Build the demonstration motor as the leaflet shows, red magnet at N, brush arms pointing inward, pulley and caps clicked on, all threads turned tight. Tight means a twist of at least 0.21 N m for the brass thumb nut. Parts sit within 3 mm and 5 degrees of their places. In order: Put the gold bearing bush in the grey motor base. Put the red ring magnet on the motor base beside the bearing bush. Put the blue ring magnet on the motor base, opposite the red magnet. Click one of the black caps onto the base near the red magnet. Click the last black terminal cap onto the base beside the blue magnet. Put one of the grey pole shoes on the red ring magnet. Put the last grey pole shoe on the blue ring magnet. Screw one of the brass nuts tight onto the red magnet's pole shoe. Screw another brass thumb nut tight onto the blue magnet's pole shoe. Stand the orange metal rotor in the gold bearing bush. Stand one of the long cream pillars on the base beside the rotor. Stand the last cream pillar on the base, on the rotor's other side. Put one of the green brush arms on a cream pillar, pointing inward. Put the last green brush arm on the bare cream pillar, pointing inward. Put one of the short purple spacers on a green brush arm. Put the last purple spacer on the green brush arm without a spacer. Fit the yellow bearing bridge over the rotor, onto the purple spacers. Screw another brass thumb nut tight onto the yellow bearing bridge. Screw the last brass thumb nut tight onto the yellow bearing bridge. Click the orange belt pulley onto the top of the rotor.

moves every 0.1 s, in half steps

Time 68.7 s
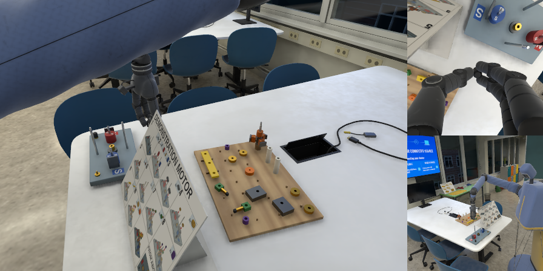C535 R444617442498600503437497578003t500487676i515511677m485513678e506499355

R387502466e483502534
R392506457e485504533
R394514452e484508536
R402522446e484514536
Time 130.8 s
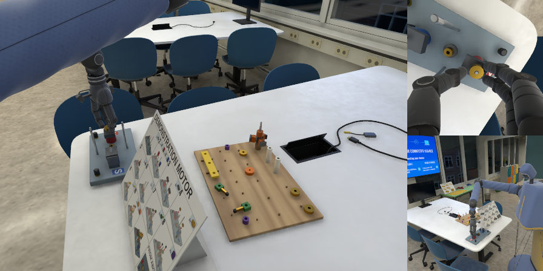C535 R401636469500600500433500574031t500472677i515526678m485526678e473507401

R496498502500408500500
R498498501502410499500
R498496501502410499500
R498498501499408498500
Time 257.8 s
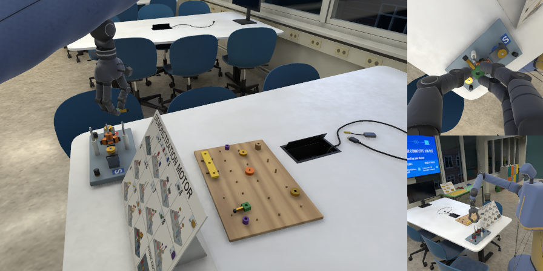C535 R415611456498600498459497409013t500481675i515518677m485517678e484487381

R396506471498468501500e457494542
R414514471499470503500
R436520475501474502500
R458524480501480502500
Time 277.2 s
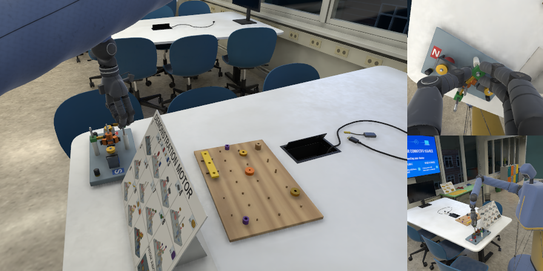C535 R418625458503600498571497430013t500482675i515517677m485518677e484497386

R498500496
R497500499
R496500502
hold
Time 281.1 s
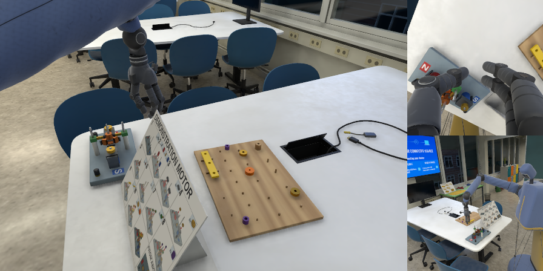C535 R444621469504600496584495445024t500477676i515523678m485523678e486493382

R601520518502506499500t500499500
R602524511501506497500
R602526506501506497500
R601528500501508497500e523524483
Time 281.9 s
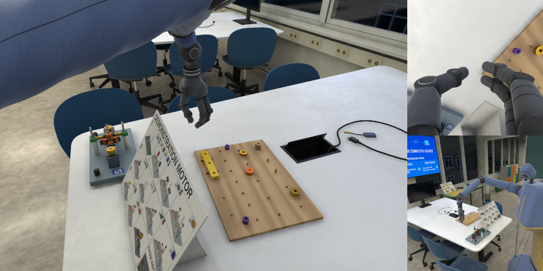C535 R488634470503600496578495437024t500476676i515523678m485522678e497503373

R594532470501508497500
R591532467502506499500
R577526467502506499500e533548467
R564520466499506498500e529548471
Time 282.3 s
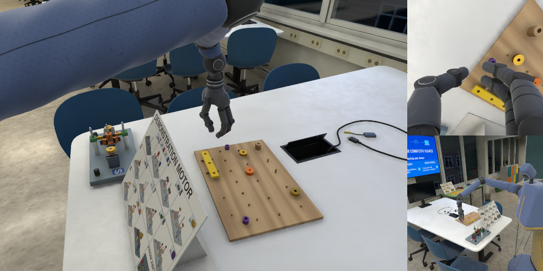C535 R505640464503600496575495434024t500476676i515523678m485522678e503509366

R547516472499504498500
R530508480500504500500
R515502489
hold
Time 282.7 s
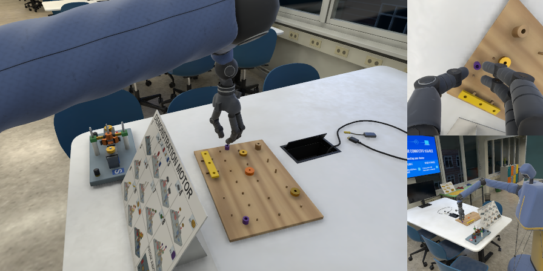C535 R514643459503600496573495431024t500476676i515523678m485522678e506513362

R497498499501500497500
hold
hold
R499510498
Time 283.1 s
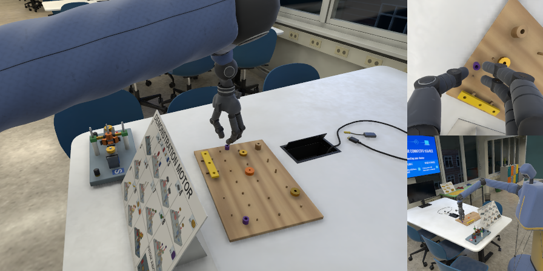C535 R515644459504600496573495431024t500476676i515523678m485522678e507513362

R501524497
R501534497
R499534498t500504500i500496500m500497500
R497528499m500496500
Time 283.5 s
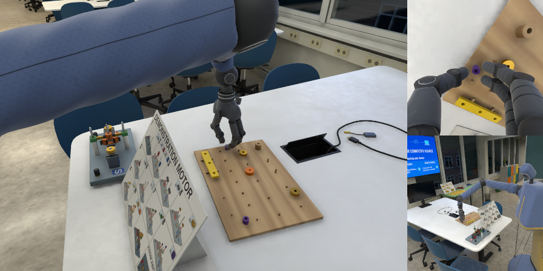C535 R515650459504600496573495431023t500476676i515522678m485522678e507517363

R497518499t500504500i500495500m500496500
R497508499t500504500i500495500m500496500
Rt500504500i500496500m500496500
Ri500495500m500496500
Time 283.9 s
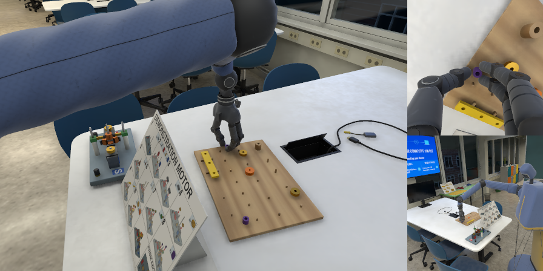C535 R515653459504600497573495431013t500481676i515516678m485517678e507519363

Rt500504500i500495500m500496500
Rt500504500i500495500m500496500
Ri500495500m500496500
R498500496t500499500i500499500m500499500
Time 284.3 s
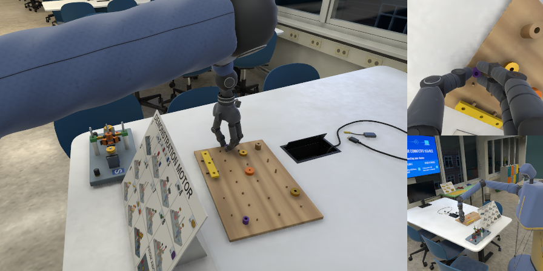C535 R515653459503600497573495431006t500484677i515512678m485513678e507519363

R498492496t500503499i500497499m500498499
R498480496t500507497i500495497m500495498
R490464498t500509497
R477452497t500506497i500497498m500496498
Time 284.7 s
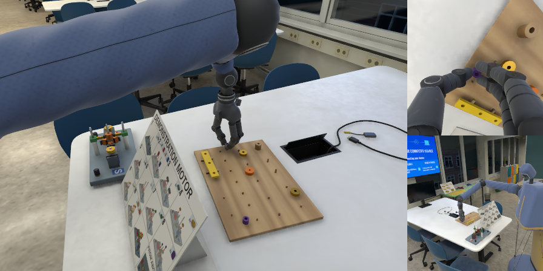C535 R515650458504600497572495431003t500486676i515509677m485513678e507517362

R455446499t500505498m500494498
R436444499i500498500
R418446498t500505498m500493497
R405448500t500506498i500497500m500492497e487470510
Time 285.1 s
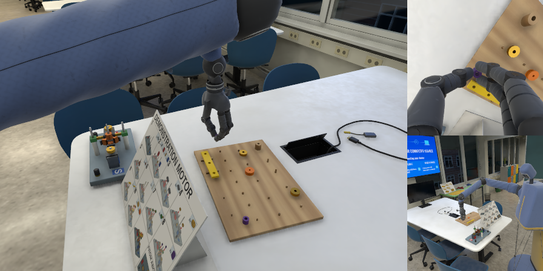C535 R503639458504600497573495431002t500486675i515509677m485513678e507510360

R398450498t500507498i500496499m500491497e484468514
R395452497i500497499
R395456497t500508497
R394460498i500497499
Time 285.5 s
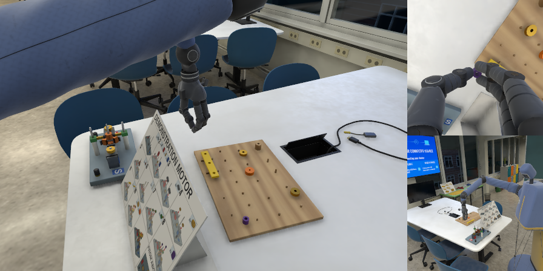C535 R482629458505600497573495431002t500486676i515508677m485513678e504504363

R393462496499500503500
R394462498
R393464496e467462533
R389464498e456446538
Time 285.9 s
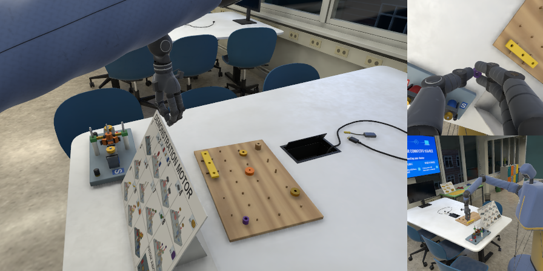C535 R460622458504600497573495431002t500486676i515508677m485513678e498498368

R392466499t500508497m500490496e458458537
R393470496e464478536
R395474496e467488537
R395476497e467492539
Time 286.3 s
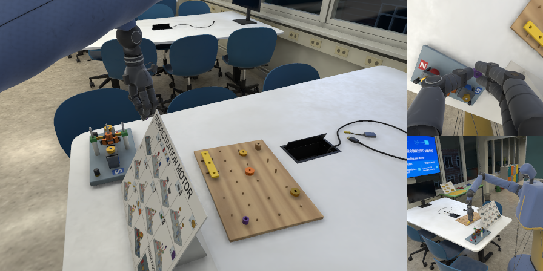C535 R438616457504600497573495431002t500486676i515508677m485513678e490490376

R407484499e468494537
R418490498
R439498497
R457504498
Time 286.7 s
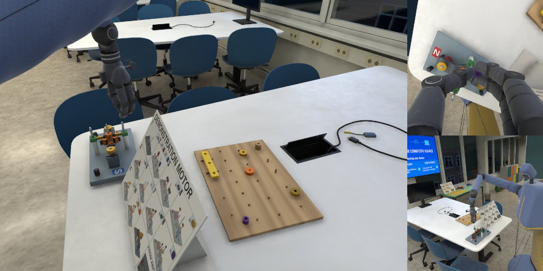C535 R421614457504600497573495431002t500486676i515508677m485513678e483489383

R478506499
R491502500
hold
hold
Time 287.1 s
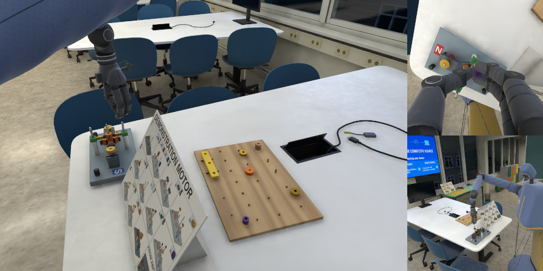C535 R419615457504600497573495431002t500486676i515508677m485513678e482489384

R497506499
R498518501
R498522501
R496516502
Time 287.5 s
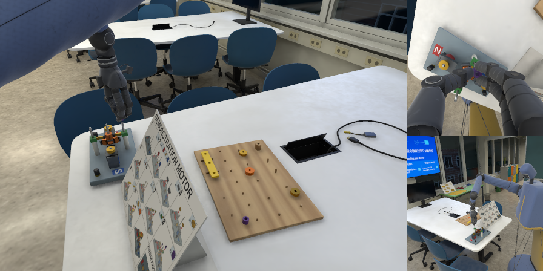C535 R419618457504600496573495431002t500486676i515508677m485513678e482492385

R496510500
R497506499499500498500
R497506499
R497506499
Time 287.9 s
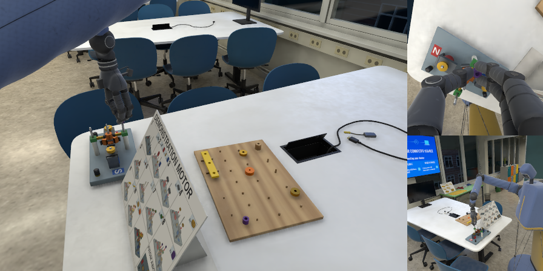C535 R419620457504600496573494431002t500486676i515508677m485513678e482493387

hold
hold
hold
R496508502496500500500
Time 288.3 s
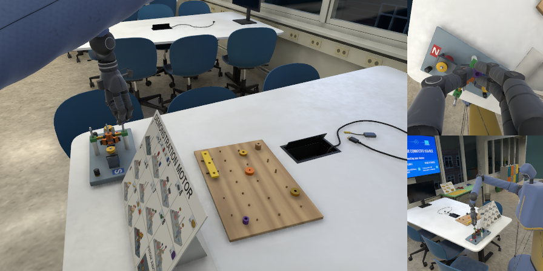C535 R419621457504600496573494431002t500486676i515508677m485513678e482493387

R496518502491500500500
R496520502
R498510501
R500502496
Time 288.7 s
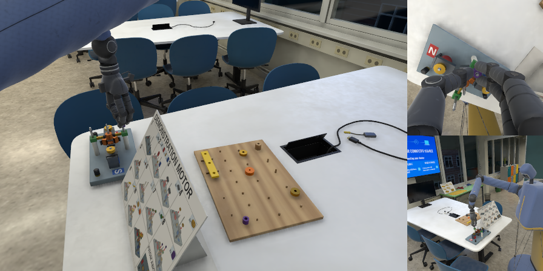C535 R419625458504600492573491432002t500486676i515508677m485513678e480496390

R500500496
R498500501
R497500503i500498500m500490496
R496500500
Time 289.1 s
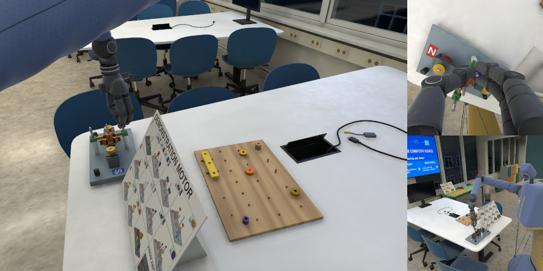C535 R419625458504600492573492432002t500486676i515508677m485513678e480496390

hold
R497500497
R497500499
hold
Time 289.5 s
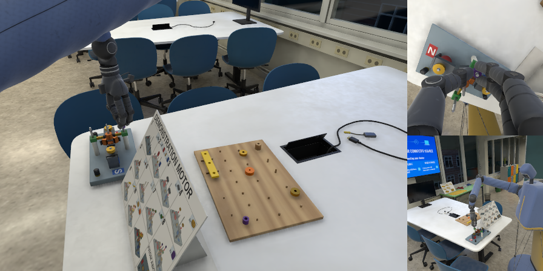C535 R419626458504600492573492432002t500486676i515508678m485513678e480496390

hold
hold
R497508499
R497518499
R497522499
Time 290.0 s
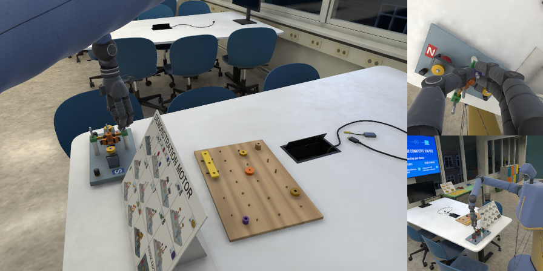C535 R419628458504600492573491432002t500486676i515508678m485513678e481498390

R498518501503500501500t500506498i500498499m500492497
R497510499t500502499i500499500m500497499
Rt500499500i500501500m500501500
R497498499t500498500i500503500m500502500
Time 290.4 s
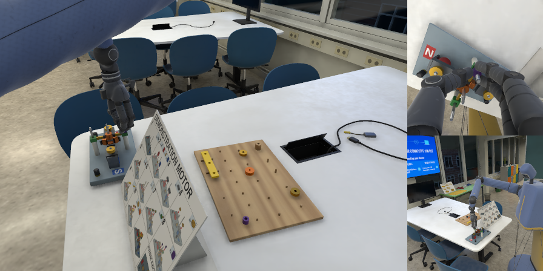C535 R419630458504600493573493432003t500485676i515508678m485513678e481500390

Rt500497500i500504500m500503500
Rt500496500i500505500m500504500
Rt500492500i500515500m500510499
Ri500517500m500510499
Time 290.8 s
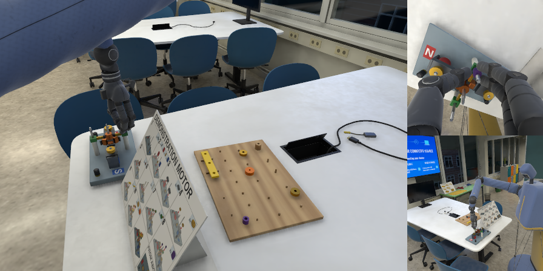C535 R419631458504600493573493432014t500480676i515515678m485519678e481500390

R497498499i500512500m500506500
R497494499i500503500m500501500
R497480499i500498500
R497460499e495474494
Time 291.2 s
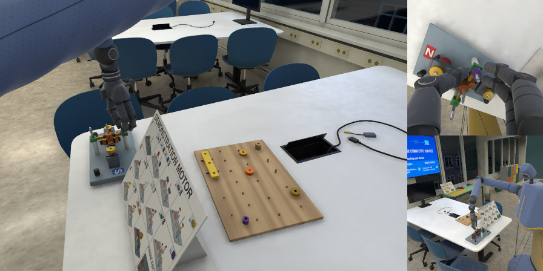C535 R419629458504600493573493432026t500476676i515525678m485524678e482499390

R502438499m500499500
R513428500499502498500e499452478
R548442500499506498500e502440466
R584462501500508500500e517452455
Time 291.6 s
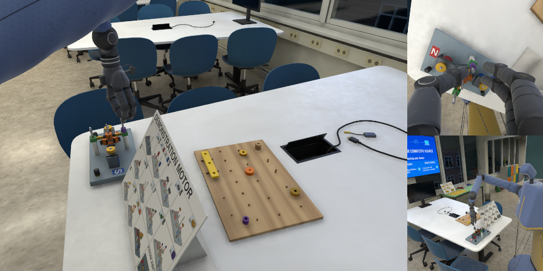C535 R423617458504600493571492430025t500476676i515523678m485523678e481488385

R607482497500508500500e537480446
R612498490500508500500e546504448
R609508483500508500500e548512447
R606508476502506499500e547514445
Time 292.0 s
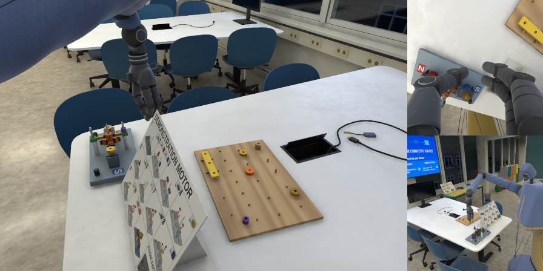C535 R446616456503600493567493426025t500476676i515523678m485523678e490486373

R601512471501506497500e547522445
R603514466501508497500e553534443
R600518459500508500500e551534439
R595520452500506500500
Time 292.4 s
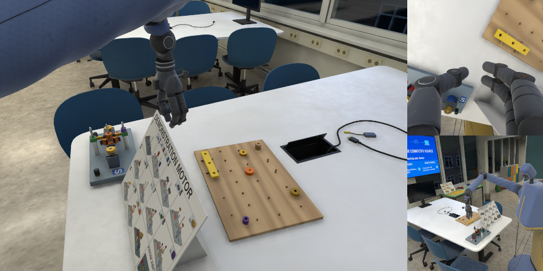C535 R468620449502600493563493423025t500476676i515523678m485523678e500491360

R592522447501506497500
R588520442501506497500
R583522436501506497500e538520430
R583524431501508497500e536518426
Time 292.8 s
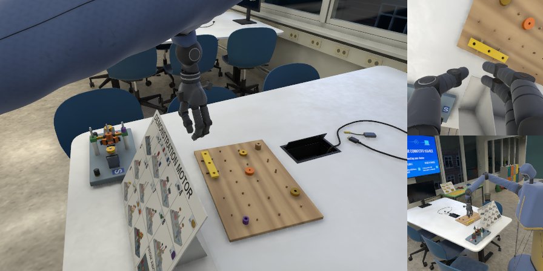C535 R487625437503600494560494420025t500476676i515523678m485523678e509495345

R576526426500508500500e536522424
R572524421500506500500
R565524417499506498500
R562524414501508497500
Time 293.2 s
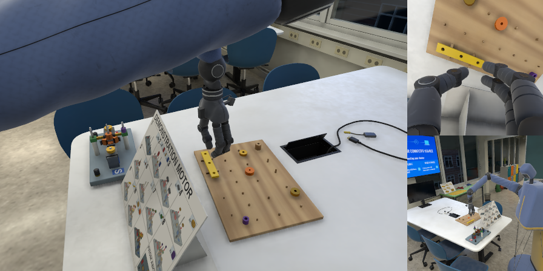C535 R503631421502600494556494417025t500476676i515523678m485523678e516499328

R557526408501508497500e526528409
R551524406500506500500
R546524404500506500500e522542404
R540524400500508500500
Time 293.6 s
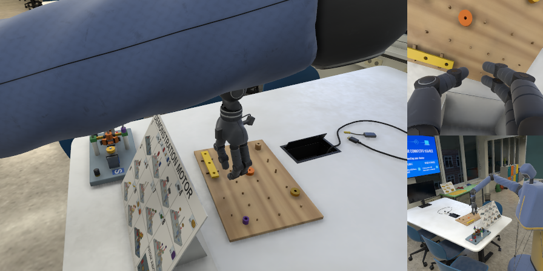C535 R514637401502600495552495414025t500476676i515523678m485523678e521505307

R534524396499508498500
R528520403499506498500
R519518412499506498500e506550407
R513516423500506500500e503552415
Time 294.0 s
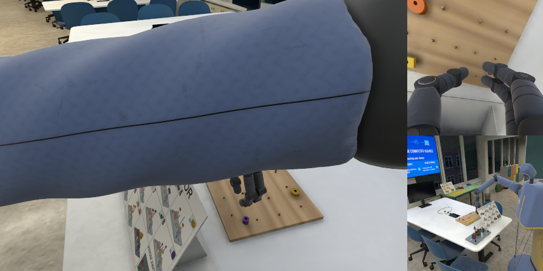C535 R521642381502600495547495412025t500476676i515523678m485523678e523514286

R507512439500506500500
R505506458
R499502478
R497498493
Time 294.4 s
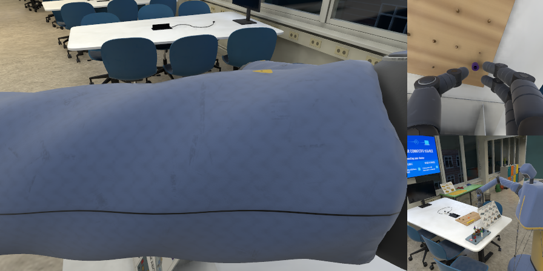C535 R522644372502600496545495411025t500476676i515523678m485523678e523520275

hold
hold
hold
hold
R497510499
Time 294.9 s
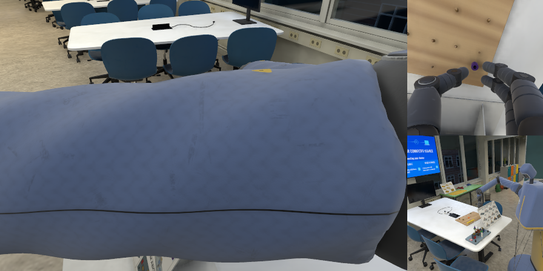C535 R522644371502600495545495411025t500476676i515523678m485523678e523519275

R496524502
R496532502
R496532502t500504500i500497500m500497500
R497526499i500496500m500496500e503522503
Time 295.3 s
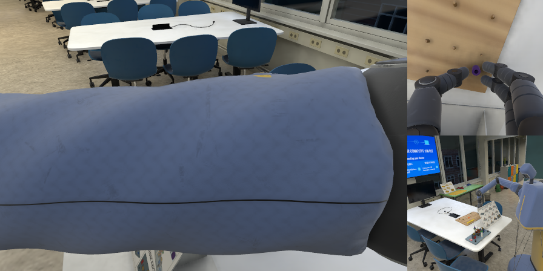C535 R522651372502600495545494411022t500478676i515522678m485522678e524521277

R497516499t500504500
R497508499t500504500i500496500m500496500
Rt500504500i500496500m500496500
Rm500496501
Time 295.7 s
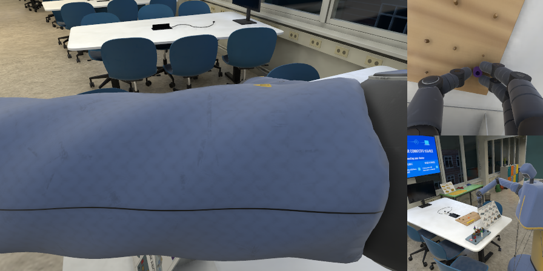C535 R521653372502600496545495411013t500482676i515517678m485517678e524523277

Rt500504500i500496500m500496500
Ri500496500m500495500
Rt500504501m500495500
R500500496t500501500i500496500m500495500
